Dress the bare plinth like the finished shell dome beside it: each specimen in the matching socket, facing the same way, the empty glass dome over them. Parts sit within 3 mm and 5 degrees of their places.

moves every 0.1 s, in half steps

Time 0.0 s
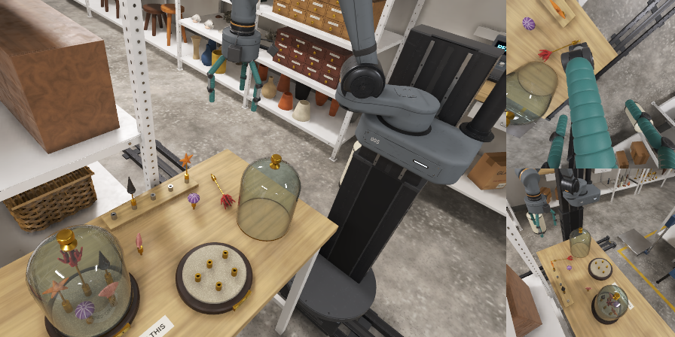C541 R503619461500600500426500568128e555518451

hold
B500497504
B500490514
B500480529
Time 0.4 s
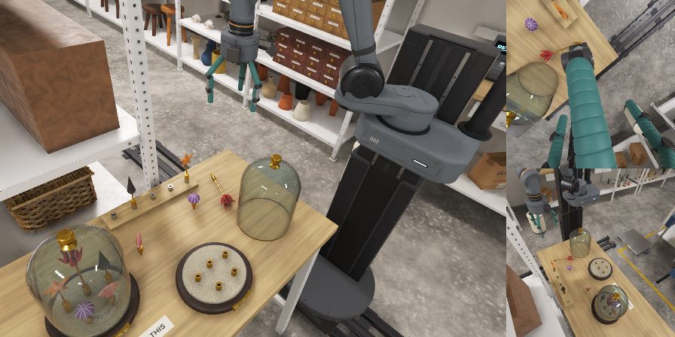C541 R501619459500600500424500565128e553518451

B499469543
B498461555
B497454564
B494450570
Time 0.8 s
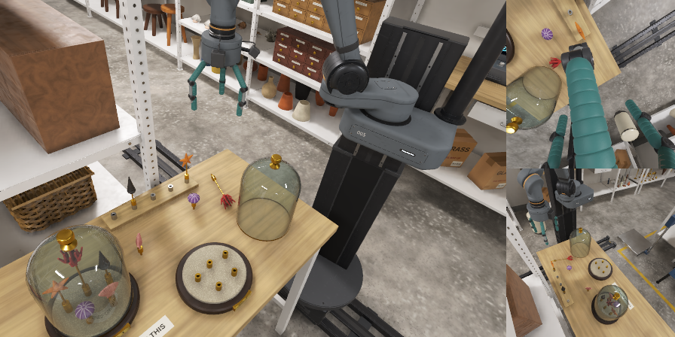C541 R491619450500600500416500554128e543518449

B490447574
B488448574
B486452570
B485457565
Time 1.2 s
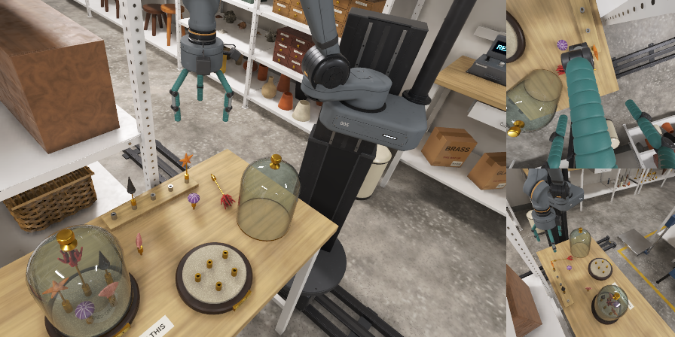C541 R480619437501600500405500532128e532518449

B485463557
B486471545
B490480532
B494489518
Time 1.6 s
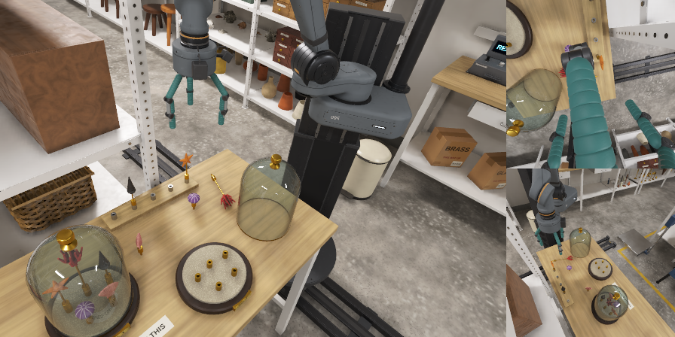C541 R477619431500600500402500520128e527518449

hold
hold
hold
hold
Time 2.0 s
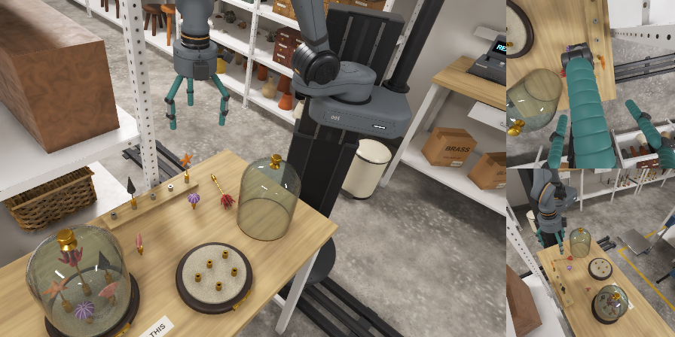C541 R478619430500600500402500519128e527518449

hold
hold
hold
R500528491500500500460
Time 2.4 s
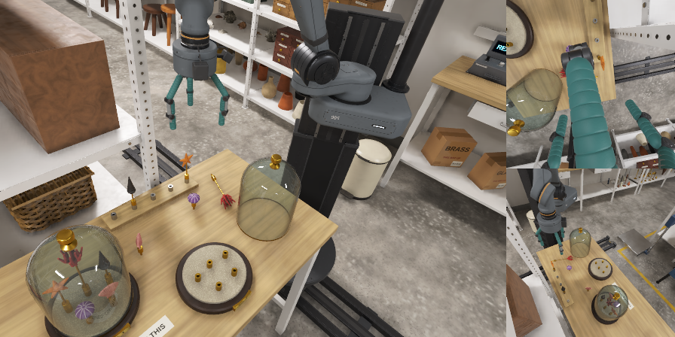C541 R477619430500600500402500520128e526518449

R501558480500498500460
R502586470500498500460
R501604464499498502460
R501614462499498502460
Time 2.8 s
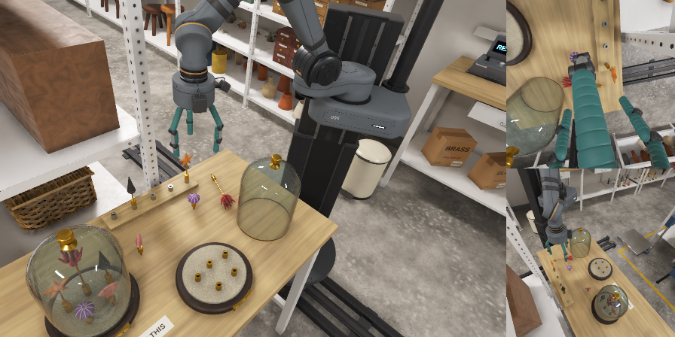C541 R478636425501600500402501518107e519523442

R501614462499498502460
R501612462499498502460
R502606465499498502462
R502586474
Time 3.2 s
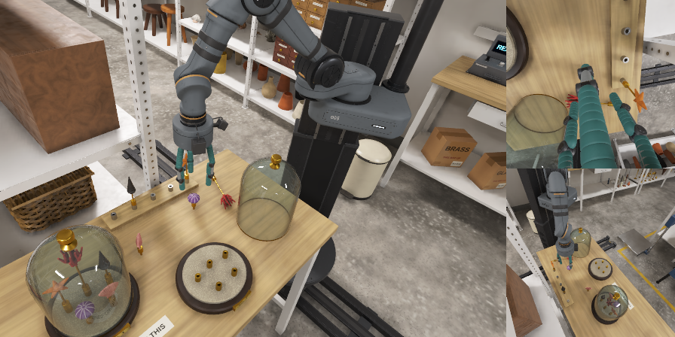C541 R479663416501600501401501516066e507537431

R499564484
R499534493
hold
hold
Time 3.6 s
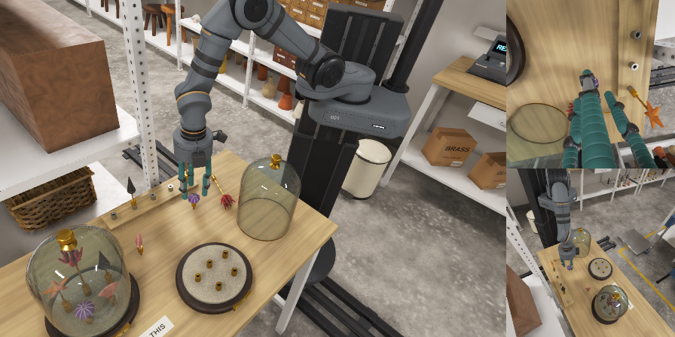C541 R479669415500600500401500517051e504543428

hold
R500514500
R500528500
R500534500
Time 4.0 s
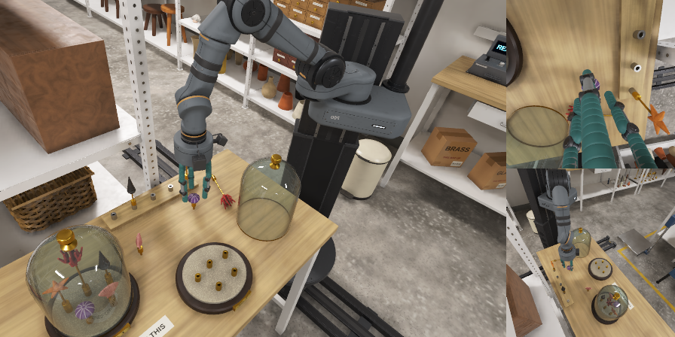C541 R479673415500600500401500516051e502545427

R500532500
R500526500
R500516500
R498506499
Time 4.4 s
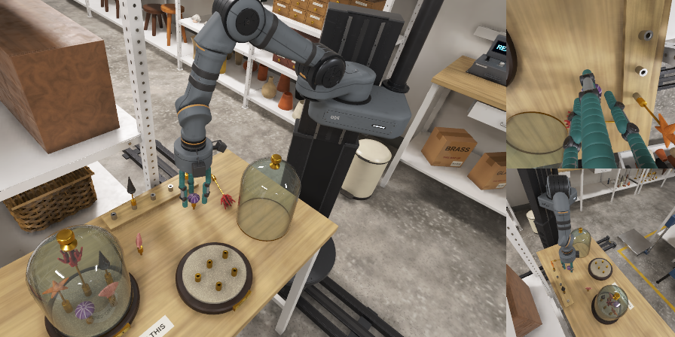C541 R479678415500600500401500517051e500549426

R500502500
hold
hold
R500500500500500500480
hold
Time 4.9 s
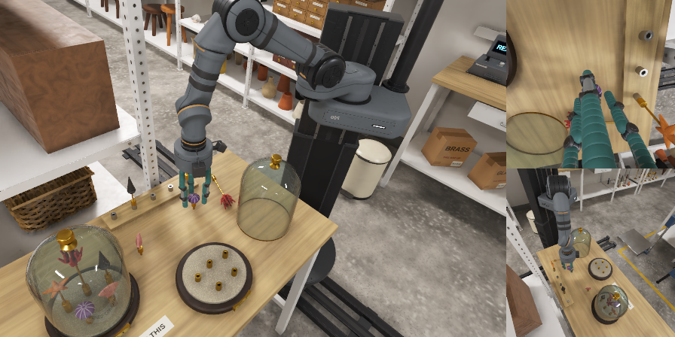C541 R479678415500600500401500517047e500549426

hold
hold
hold
hold
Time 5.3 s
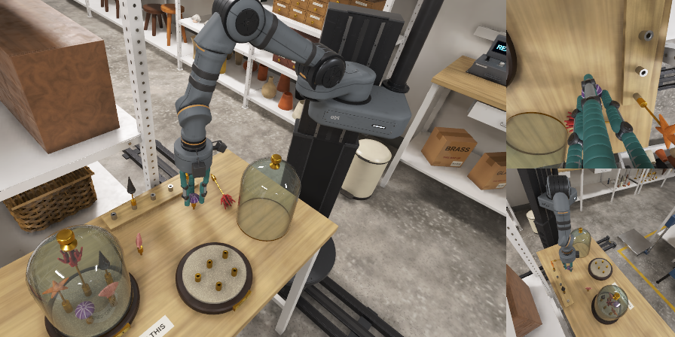C541 R479678415500600500401500517034e500549426

R502494496500498500500
R506480489
R512464472500496500500
R518450448500494500500
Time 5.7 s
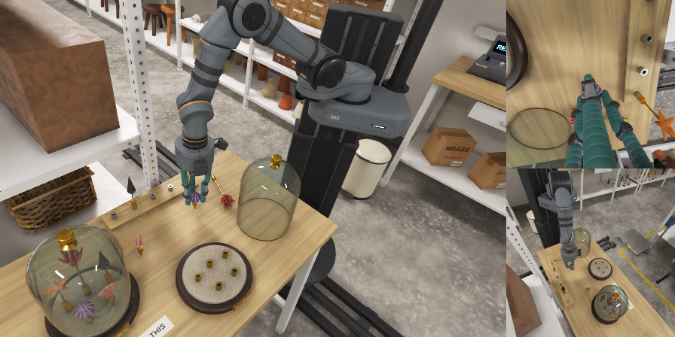C541 R480672411500600500401500514034e503546425

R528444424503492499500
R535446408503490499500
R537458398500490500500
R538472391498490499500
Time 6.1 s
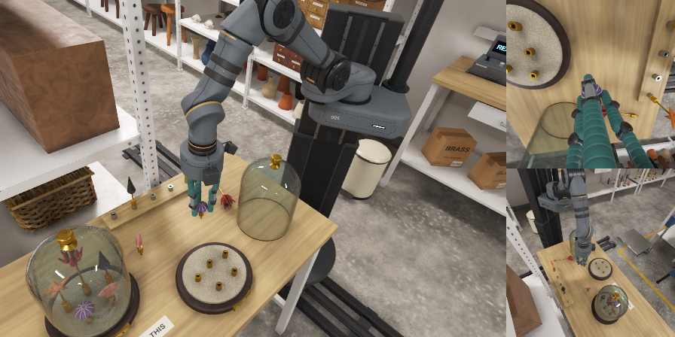C541 R488662391500600501400500507034e514541415

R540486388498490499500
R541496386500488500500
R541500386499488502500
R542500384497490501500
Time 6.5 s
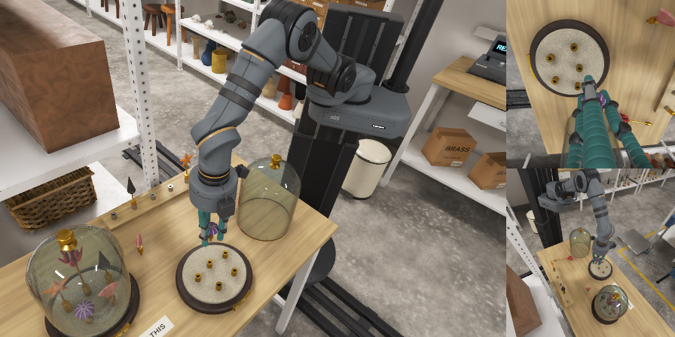C541 R495661369500600502400500500031e523546401

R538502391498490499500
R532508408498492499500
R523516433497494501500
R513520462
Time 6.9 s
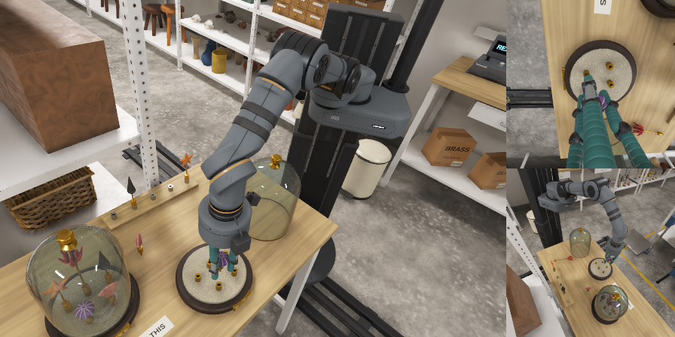C541 R503663348500600501400500493031e529555390

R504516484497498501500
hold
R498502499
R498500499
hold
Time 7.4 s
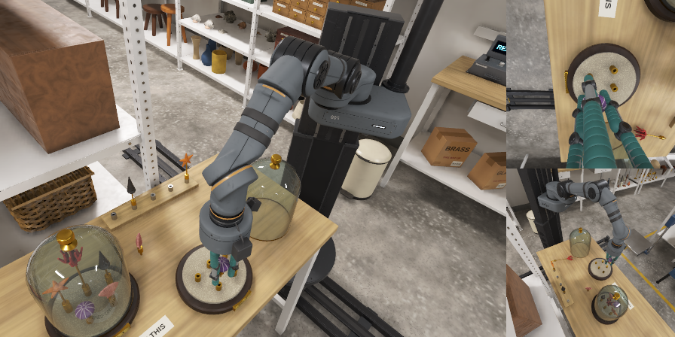C541 R503665347500600501400500493031e529558388

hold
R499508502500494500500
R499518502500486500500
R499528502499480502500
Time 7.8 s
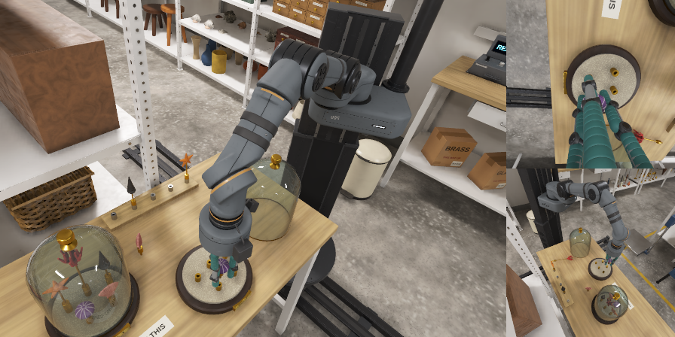C541 R503667348500600500401500488031e529559388

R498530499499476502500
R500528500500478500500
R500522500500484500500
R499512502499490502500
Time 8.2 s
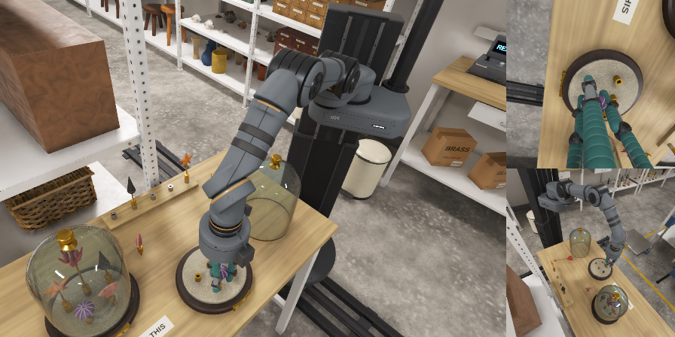C541 R503673348499600500404499472031e528563387

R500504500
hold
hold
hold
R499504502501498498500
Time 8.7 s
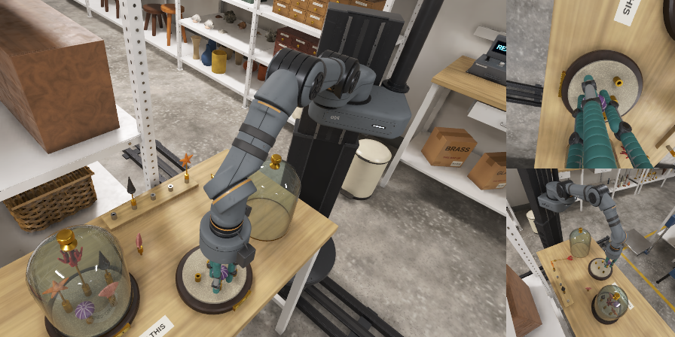C541 R503673348499600500404499471031e528563387

R499508502501496498500
R500510500
R501512498
R500512500
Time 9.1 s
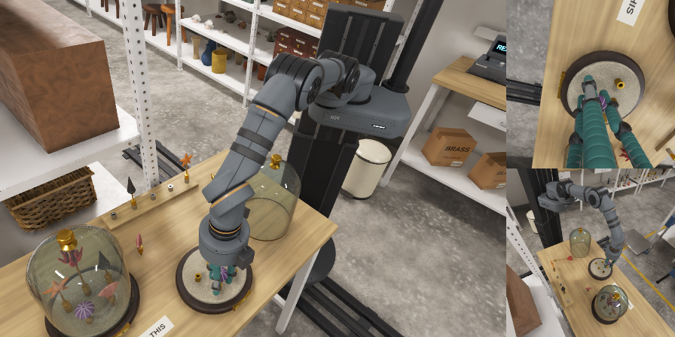C541 R503675348500600500405500470031e528565387

R500512500
R500510500
R500510500
R500510500
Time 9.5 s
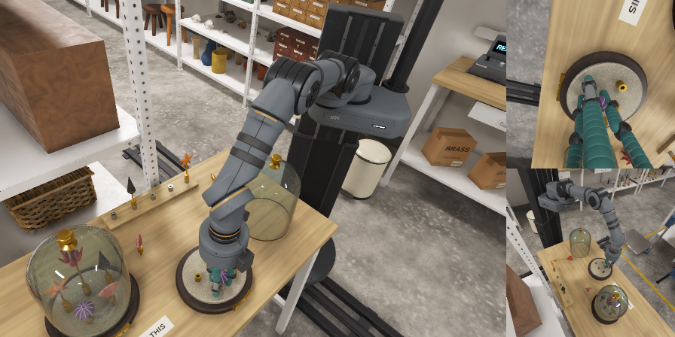C541 R503678348500600500405500470031e528566386

R500510500
hold
hold
R500502500500498500516
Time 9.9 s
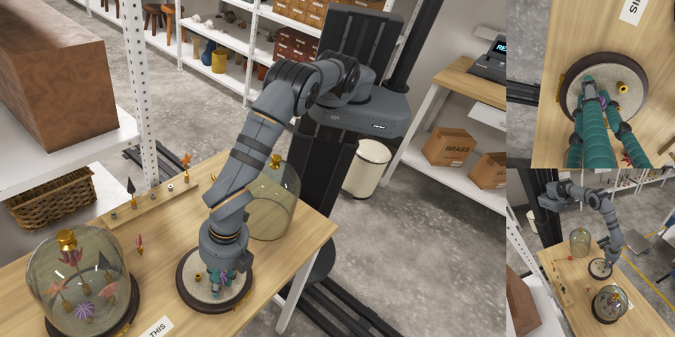C541 R503679348500600500405500470031e527567386

hold
hold
hold
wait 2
R500498500
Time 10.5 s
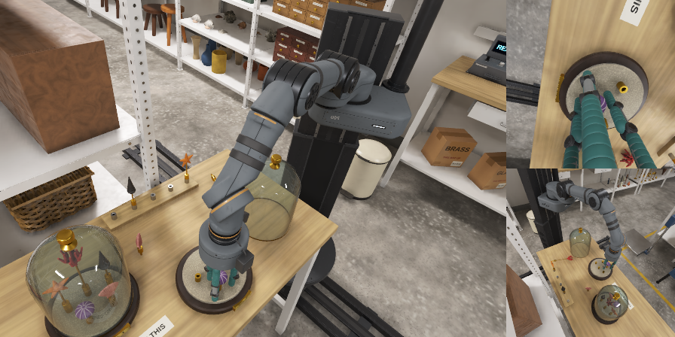C541 R503679348500600500405500469047e527567386

R500482500
R500464500
R499446502500502500500
R500436504500506500500
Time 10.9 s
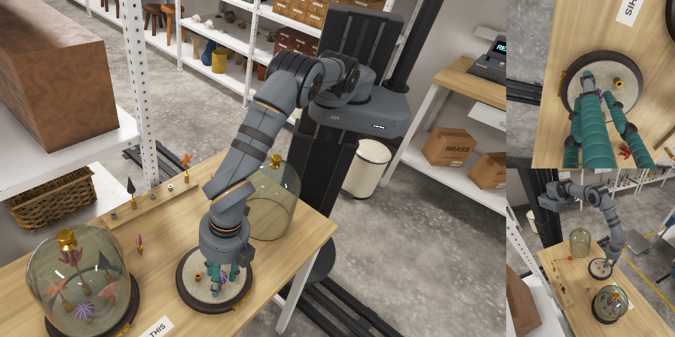C541 R503672348499600500405499469047e528562388

R496440516500520500500
R491454531500540500500
R483468550500564500500
R478480563501582498500
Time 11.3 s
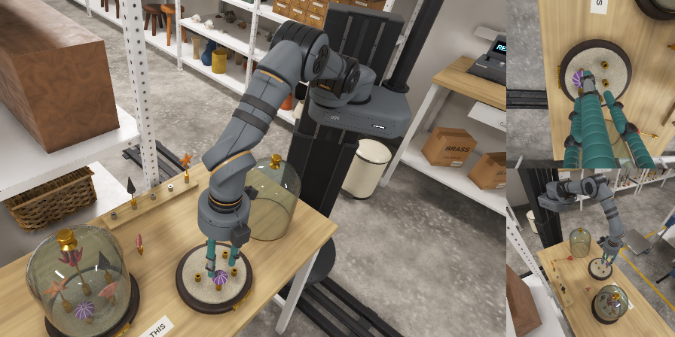C541 R501662352499600499400499490047e528551393

R475488570501592498500
R474490572502596501500
R476490573502596501500
R476488573501596503500
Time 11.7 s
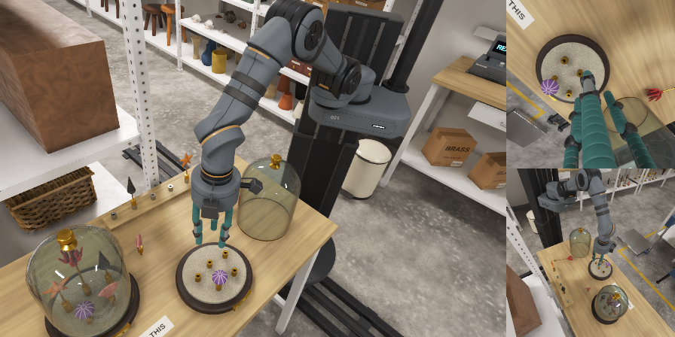C541 R495659370499600500423499564047e525544401

R474488572499596502500
R474490572499596502500
R474490572502596501500
R476488573502596501500
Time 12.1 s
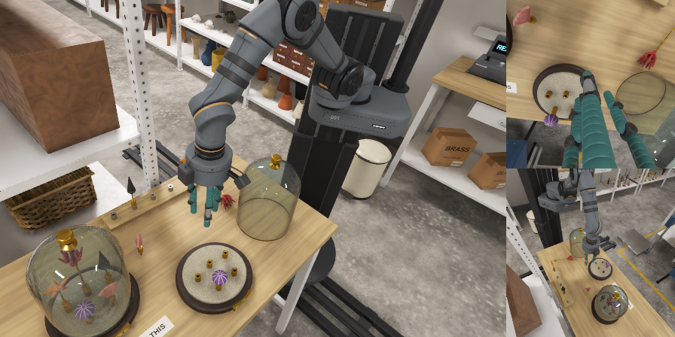C541 R490657383498600501475499597047e523539409

R477488571499596502500
R476490573498596504500
R474490572501596503500
R476490573501596503500
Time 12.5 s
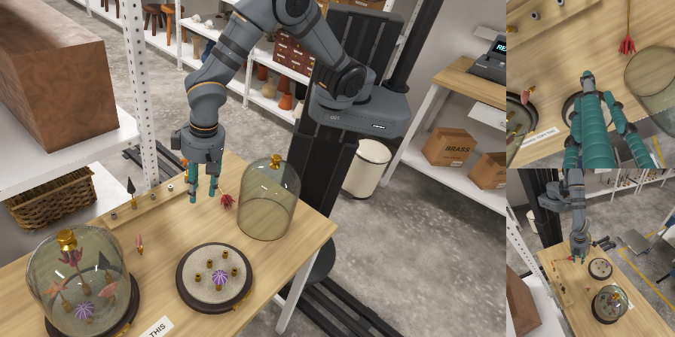C541 R485654401497600502554500584047e521536418

R474488572498596504500
R476488573498598504500
R475488575499598502500
R474488572498596504500
